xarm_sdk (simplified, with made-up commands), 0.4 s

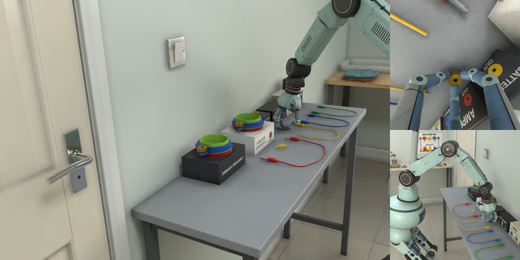R 569 -62 18, 21 8 -97, 91 35 23, 24, tips 0 -19 145, 17 10 146, -18 10 145. Base. Camera -485 1140 566, 77 -55 -33, -60 -80 -5
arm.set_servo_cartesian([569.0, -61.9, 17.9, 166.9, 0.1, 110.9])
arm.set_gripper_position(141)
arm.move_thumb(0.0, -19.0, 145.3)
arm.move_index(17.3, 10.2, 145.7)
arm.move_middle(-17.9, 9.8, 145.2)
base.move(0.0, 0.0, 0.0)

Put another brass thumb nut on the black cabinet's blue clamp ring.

arm.set_servo_cartesian([569.0, -61.9, 41.9, 166.9, 0.0, 110.9])
arm.set_gripper_position(53)
arm.move_thumb(0.0, -5.3, 139.2)
arm.move_index(-1.1, -0.8, 135.7)
arm.move_middle(-0.2, 0.0, 135.5)
base.move(0.1, -0.1, 0.0)
